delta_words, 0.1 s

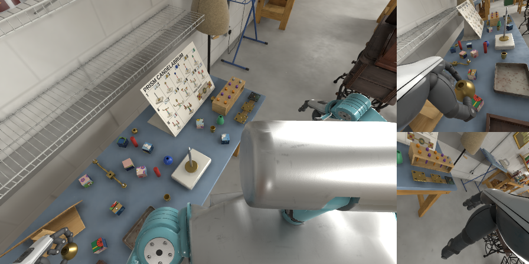R 433 674 506, 0 100 0, -9 0 100, 96, tips 15 -12 123, 21 106 124, 4 106 125. L -412 704 40, 42 91 2, 6 -1 -100, 27, tips 15 -18 108, 16 -75 108, 6 -45 63. Base. Camera 875, -2 83 56, 100 3 0

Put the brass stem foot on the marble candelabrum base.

R right 0 L right 35 up 25 away 37 cw 3 close 15t500488497i502513495m500500501 B500500500
